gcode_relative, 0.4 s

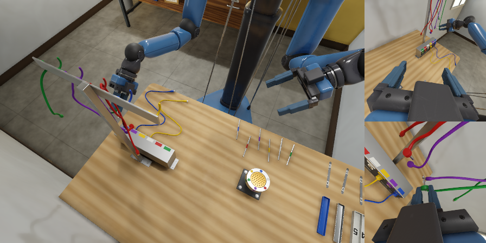R 695 -254 248, 82 9 -57, 57 -28 77, 18. L 440 237 394, 55 -66 -50, -77 -64 0, 94. Base. Camera 858 198 831, -39 -30 -87, -57 82 -3

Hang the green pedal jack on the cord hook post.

T1 G91 G1 X1.0 Y-1.4 Z-1.8 A-0.1 B-0.2 C-0.2 S0.4
